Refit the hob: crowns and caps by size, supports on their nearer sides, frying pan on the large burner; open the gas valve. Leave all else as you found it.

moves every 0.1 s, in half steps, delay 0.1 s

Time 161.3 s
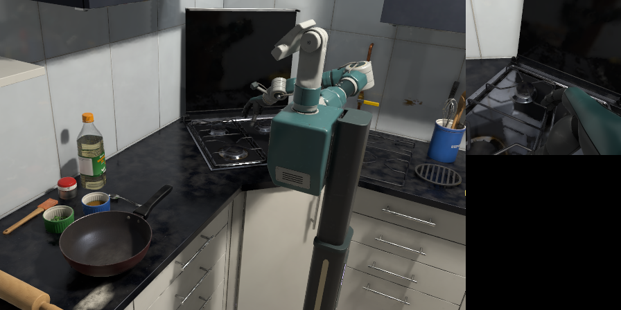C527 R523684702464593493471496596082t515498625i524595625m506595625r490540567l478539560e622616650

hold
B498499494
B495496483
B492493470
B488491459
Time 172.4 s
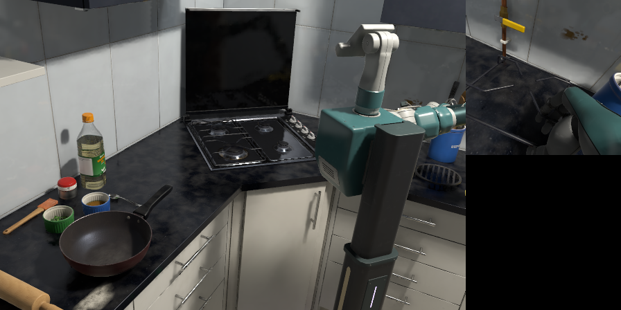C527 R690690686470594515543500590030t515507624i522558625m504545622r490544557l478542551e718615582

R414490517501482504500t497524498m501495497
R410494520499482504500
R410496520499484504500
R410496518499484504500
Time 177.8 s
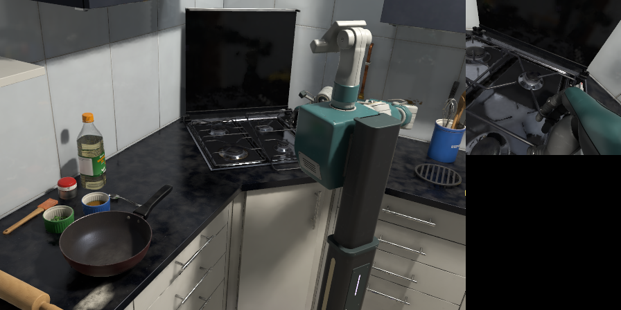C527 R577696714466594489471501596031t515507624i523559625m504546623r490543556l478542551e669651646

hold
hold
Rt501525497i499490496
hold
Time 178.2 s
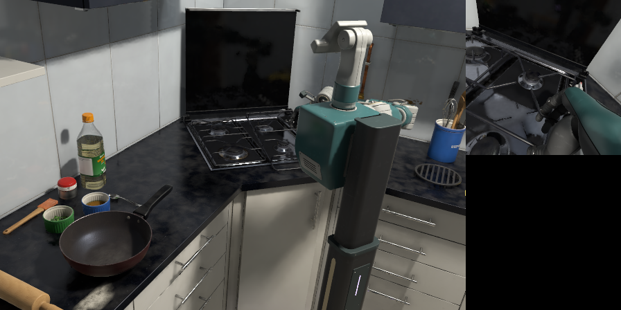C527 R577696714466594489471500596031t515507624i523559625m504546622r490543556l478542551e669651646

hold
R497496505496500501500
R495496512494498499500
R489496523491498498500
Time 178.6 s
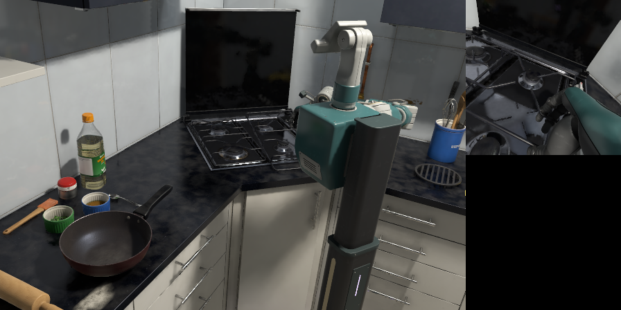C527 R577696715467594488471502596031t515507624i523559624m504546623r490543556l478542551e667651647

R487496530487498499500
R482494537485496499500
R483494539483496498500
R484494537485496497500t500524497i499490497
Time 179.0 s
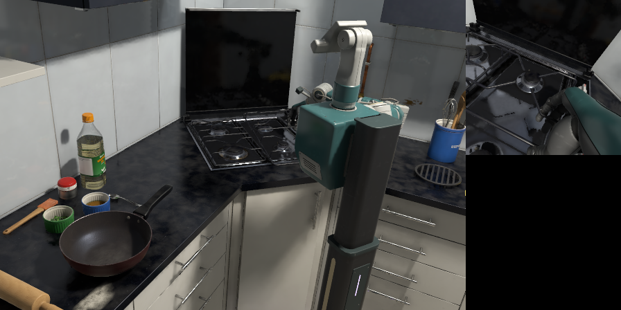C527 R574697723470593478468512594030t515507624i523559624m504546622r490543556l478542551e657653653

R487494530487498497500
R489494521489498498500
R493494514492498500500
R497494505
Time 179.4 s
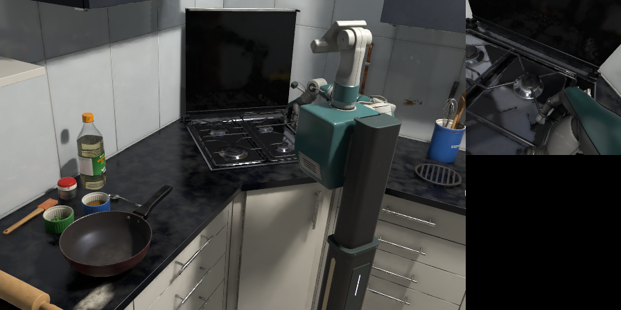C527 R572697728472591471466519592031t514507624i523559625m504546623r490543556l478542551e648652657

hold
hold
hold
R493500512497500503500
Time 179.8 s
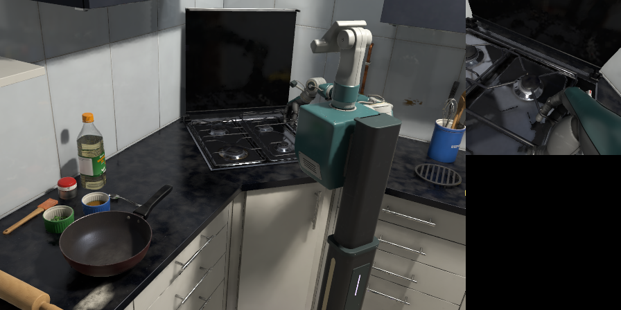C527 R572696729472591470466520592031t514507624i523559625m504546623r490543556l478542550e648652657

R486508526
R482516529496500501500
R485522524496500501500
R493522512
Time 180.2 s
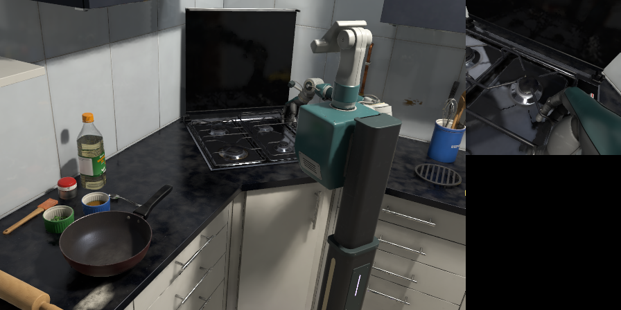C527 R569700734472591468466522592031t514507624i523559625m504546623r490543556l478542550e639653659

R499520502
R500510498
R499500496
hold
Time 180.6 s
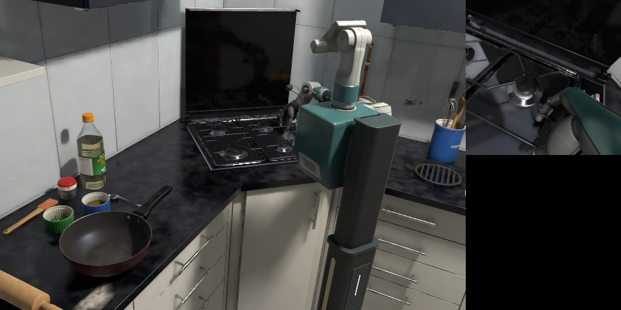C527 R568704736472591468466522591031t514507624i523559625m504546622r490543556l478542550e637654660

hold
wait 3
R501492496
hold
hold
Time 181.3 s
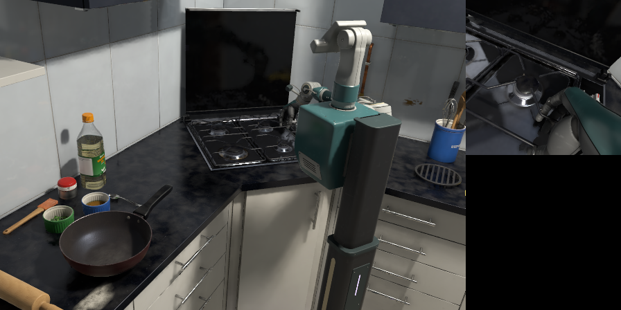C527 R568704736472591468466522592031t514507624i523559625m504546622r490543556l478542550e638654659

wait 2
R499498496
R499502496
R499504496
R501504496
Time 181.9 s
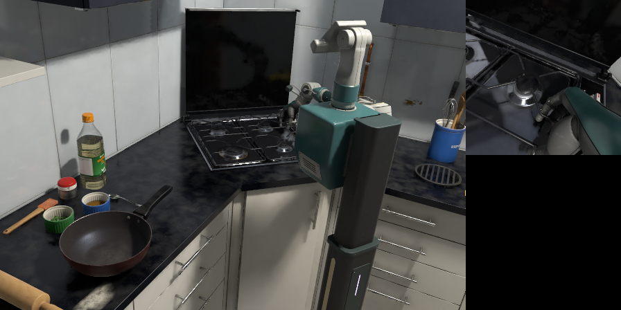C527 R568705736472591468466522592031t514507624i523559625m504546622r490543556l478542550e637655659

R501504496
R501504496
R499504496
R499506496
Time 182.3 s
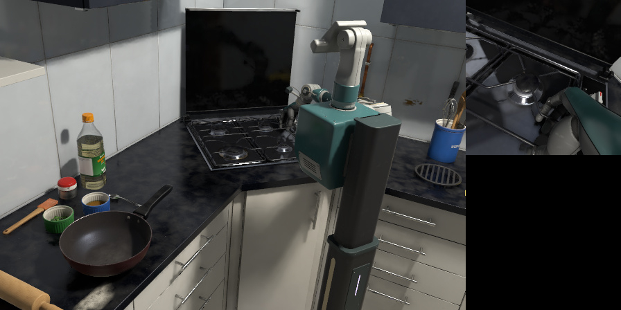C527 R568707736472590468466522591031t514507624i523559625m504546622r490543556l478542551e637656659

R499506496
R501494496
hold
hold
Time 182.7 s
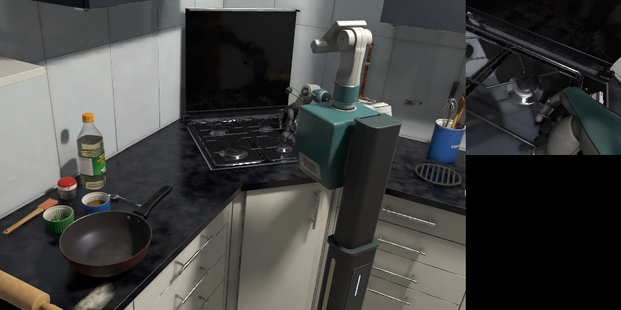C527 R568707736472590468466522591030t514507624i523559625m504546622r490543556l478542551e637655659

hold
hold
hold
R499498496502500500500t501517499i499493498m501496498
Rt500505500i500498499m500499499
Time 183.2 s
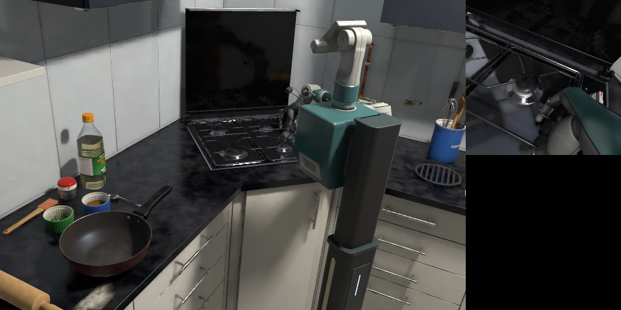C527 R568707736472591468466521592031t514507624i523559625m505546622r490543556l478542551e637656659

Rt500499500i500501500m500501500
Rt500499500i500501500m499501500
Rt500499500i500502500m500502500
Rt500498500i500502500m499502500
Rt500496500i500509500m499510501r500499502l500499501
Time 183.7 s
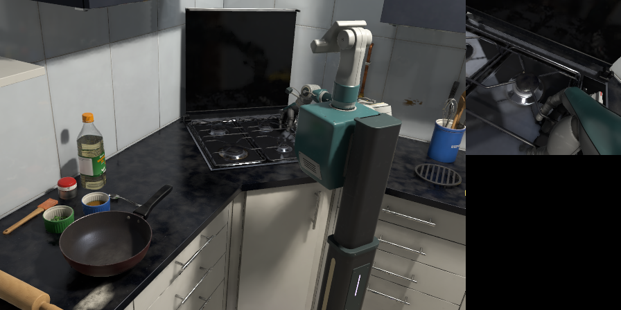C527 R568707736472591469466521592037t514504624i523562625m504549623r490543556l478542551e637656659

Rt501493500i500517500m500520502r500498504l500499503
Rt501491500i501524500m501532502r500497505l501498506
Rt501490500i501522500m502532502r500499506l501499504
Rt500495500m502522500
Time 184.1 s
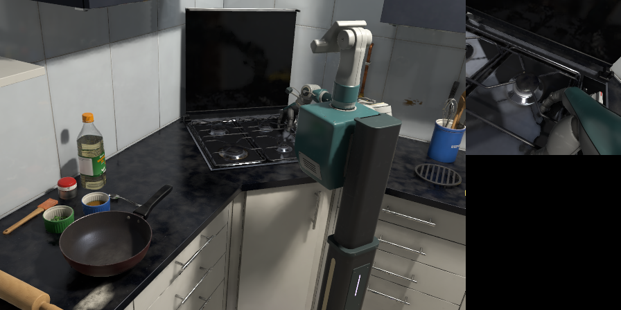C527 R568707736472591468466521592074t515494624i523586625m504580626r490540561l478540556e637656659

Rt500501500m502511500r500500504l500500502
Rt500504500i500501500
Rt500505500r500500503
Rt500504500m500501500l500500502
Rt500504500r500500502
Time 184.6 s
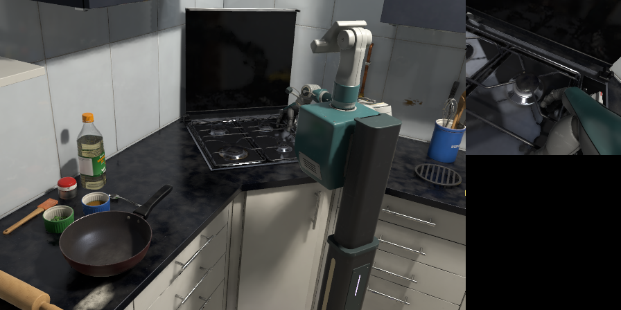C527 R568707736472591469466521592078t515498624i524591625m506591626r490540566l478540558e637655659

Rt500504500
Rt500504500l501499501
R501498496r500500501
R501490496
R499478496
R499464496r500500499
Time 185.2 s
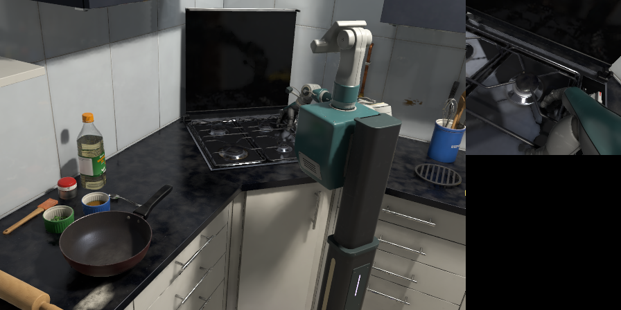C527 R568705736472591468466521592074t515502624i524591625m506591625r490540567l479539560e638655659

R499458496
R499456496
R497460497
R499470496
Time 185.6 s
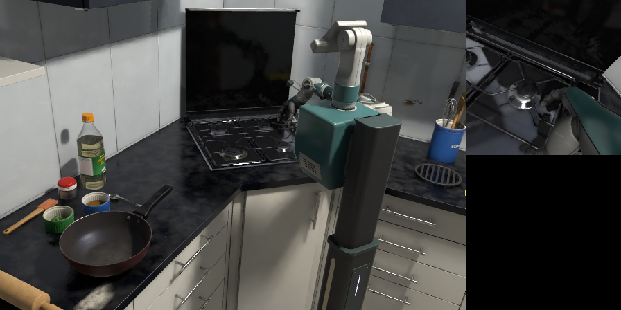C527 R568697736472591468466521592074t515502624i524591625m506591625r490540566l479539560e638651660

R500478498
R500488498
R499494496
hold
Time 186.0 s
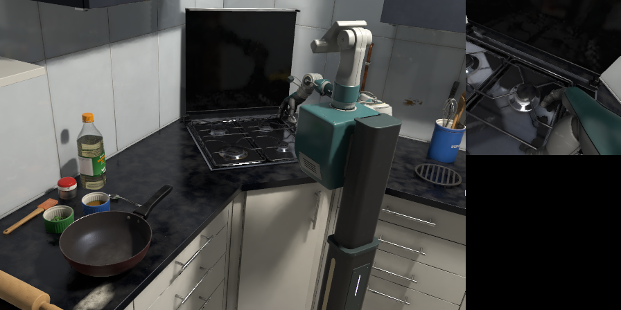C527 R568694736472591468466521592074t515502624i524591625m506591625r490540566l479539560e638650660

hold
hold
hold
R500500498
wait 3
Rt506504501i500504500m500501500
Rt532521499i501516497m500513500r500498506l500500502
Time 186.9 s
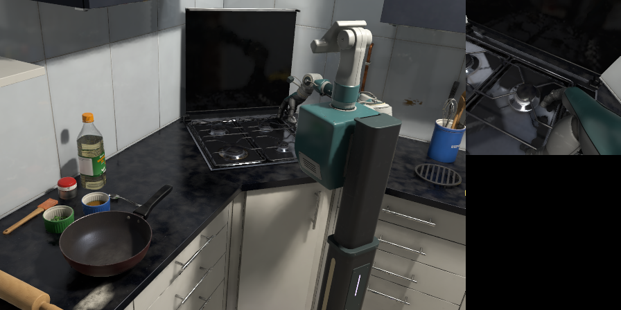C527 R568694736472591468466521592074t515502624i524591625m506591625r490540566l479539560e638650660

Rt553547486i502534487m499529498r498510535l499501517
Rt549569467i502541478m499548486r494553553l492525541
Rt516577454i502531480m498542482r493597529l481568534
Rt487560461m499530481r494594495l480580506
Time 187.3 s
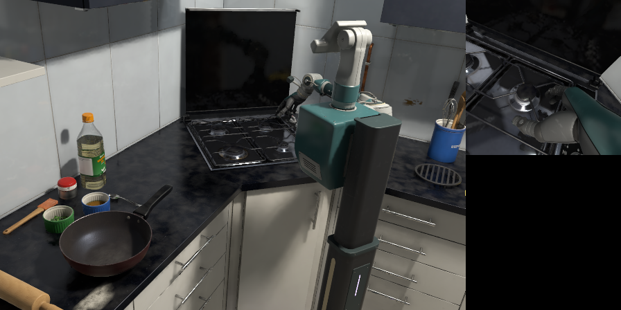C527 R568694736472591468466521592058t574557605i526630610m505631619r486567616l477549592e638650660

Rt484531480i501508492m499510492r499546485l487552490
Rt494508495i499501499m500501499r500511492l496519488
Rt497492506i493477518m499477513r501490507l499501499
Rt491477512i490443529m499426513r502453515l502482511
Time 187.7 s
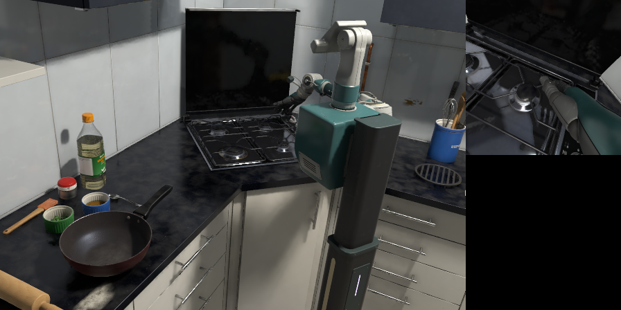C527 R568694736472591468466521592028t561600577i526640601m504647608r483637605l459617591e638650660

Rt479465510i492419521m501402478r505413493l512440508
Rt466458500i498433507m502426457r506418457l518426477
Rt466458497i501463498m502468459r506453448l514445458
Rt469457495i500486497m501494483l509482464
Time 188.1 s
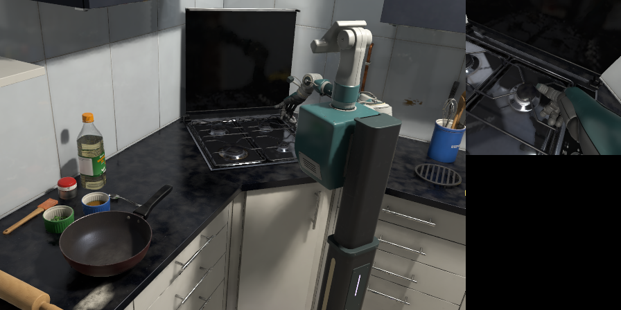C527 R568694736472591468466521592000t554588588i516561628m505547587r489543587l472545586e638650660

Rt472459493i499493498m501498493l503498487
Rt473459491i499495499m500499498r500500497l501500495
R496498499500504500500t474460491i498496499m500500497
R491498506502510501500i498497499
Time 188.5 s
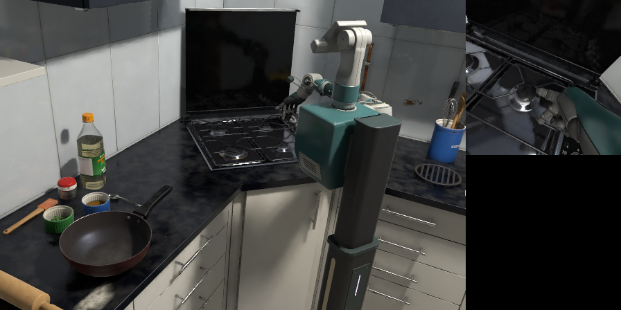C527 R568694736472591468466521592000t533588595i516555626m506543576r490540567l478538561e638650660

R485498514506518501500t493466493i498498499
R477498522511526502500t495486500i497499499
R472500528513532501500t498495500i497499499
R470502530515534501500t498497499i498497499
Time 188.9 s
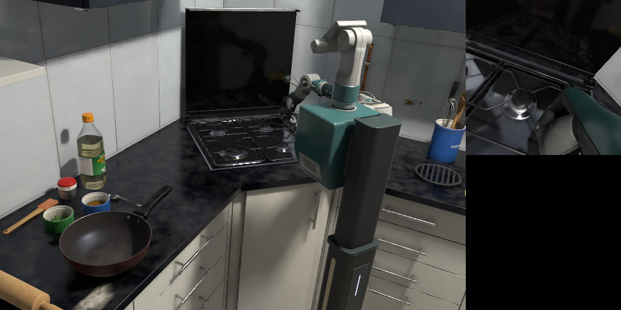C527 R565694741467592478480517597000t526546581i517551625m506544575r490540567l478539559e635650661

R470506530515536501500i499498499
R470510528515536501500t498499499
R474514527513536501500t498500500
R475516525513534501500t498500500i500497499
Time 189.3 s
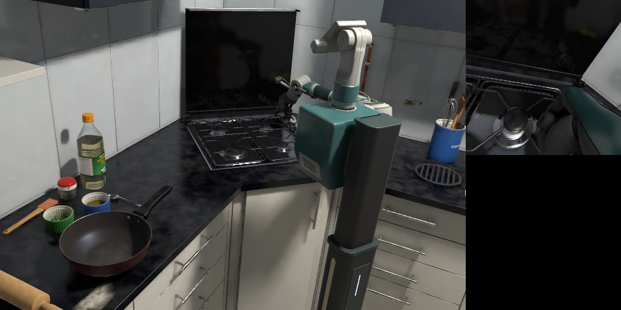C527 R559696749464593496506507600000t524544580i517549624m506544575r490540567l478539559e629651662

R480516519511528502500t498500500
R484512512508518500500
R491506506506510501500t499500500
R496500499t499500500i500499500
